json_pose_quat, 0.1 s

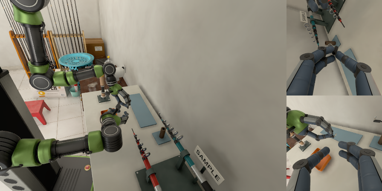R 443 93 207, 31 84 -45, 88 -43 -20, 19, tips 0 -19 146, 12 17 146, -12 17 146. L 465 200 176, 67 -53 -52, -49 20 -85, 0, tips 0 10 145, 12 -8 147, -12 -4 145. Base. Camera 512 -446 747, 5 79 -61, 100 0 9
{"right": {"position": [0.443, 0.093, 0.207], "rotation": [0.349, -0.747, -0.406, -0.395], "gripper": 0.019, "thumb": [0.000, -0.019, 0.146], "index": [0.012, 0.017, 0.146], "middle": [-0.012, 0.017, 0.146]}, "left": {"position": [0.465, 0.200, 0.176], "rotation": [0.183, -0.437, 0.754, -0.455], "gripper": 0.000, "thumb": [0.000, 0.010, 0.145], "index": [0.012, -0.008, 0.147], "middle": [-0.012, -0.004, 0.145]}, "base": [0.000, 0.000, 0.000]}

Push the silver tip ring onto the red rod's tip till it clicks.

{"right": {"position": [0.443, 0.093, 0.206]}, "left": {"position": [0.464, 0.184, 0.185], "rotation": [0.172, -0.335, 0.803, -0.461], "thumb": [0.000, 0.007, 0.144], "index": [0.012, -0.001, 0.144], "middle": [-0.012, -0.004, 0.146]}}
